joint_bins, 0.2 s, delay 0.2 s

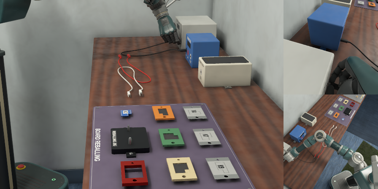R joints 99 61 -123 74 -111 87 -7, 535 -564 32, 38 -29 -88, -82 -55 -17, 0, tips 18 37 106, 19 57 108, 7 45 63, -10 43 56, -22 42 51. Torso joints 676. Base. Camera -1245 -1471 536, 79 49 -35, 53 -85 0

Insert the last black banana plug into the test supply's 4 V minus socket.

128 128 128 128 128 128 128 1 127 124 131 126 131 132 128 128 128 128 128 128 128 128 128 128 128 128 128
